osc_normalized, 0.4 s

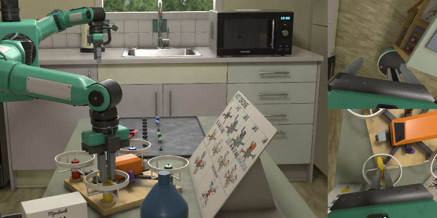R 298 -876 885, 0 -1 -100, 94 35 0, 11. L 417 277 1023, 0 0 -100, 0 -100 0, 110. Base. Camera 158 -2013 1341, 24 94 -24, 97 -25 -1

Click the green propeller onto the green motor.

[0.000, -0.005, 0.022, 0.000, 0.000, 0.000, 0.61, -0.001, -0.003, 0.001, 0.000, 0.000, 0.000, -1.00, 0.000, 0.000, 0.000]
